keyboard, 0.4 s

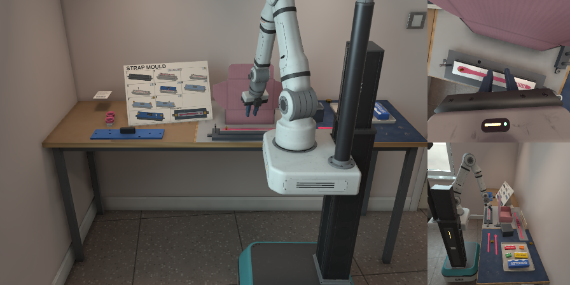R 164 736 1739, -11 94 33, 95 0 32, 26. Base. Camera 839, -1 45 89, 100 1 0

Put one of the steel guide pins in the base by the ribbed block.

> d103 r6 w22 i2 e15
